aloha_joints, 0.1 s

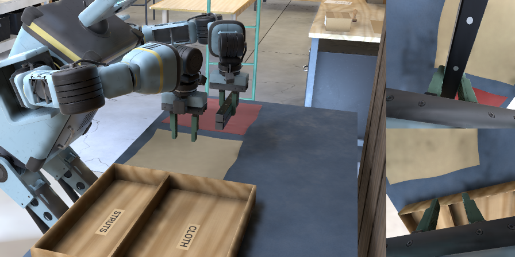R joints 142 41 -98 110 -75 89 -22, 476 -176 944, 0 0 -100, 100 0 0, 44. L joints 132 23 -90 91 99 -93 -21, 531 81 925, 0 0 -100, -100 -2 0, 25. Torso joints 329. Base. Camera 863 -1328 1497, -27 87 -40, 95 30 1
[2.295, 0.404, -1.575, 1.593, 1.723, -1.624, -0.363, 0.22, 2.473, 0.723, -1.713, 1.927, -1.307, 1.561, -0.391, 0.40, 0.329, 0.000, 0.000, 0.000]

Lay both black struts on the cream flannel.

[2.281, 0.234, -1.612, 1.311, 1.699, -1.595, -0.489, 0.13, 2.468, 0.755, -1.720, 1.887, -1.326, 1.569, -0.461, 0.40, 0.323, 0.000, 0.000, 0.000]
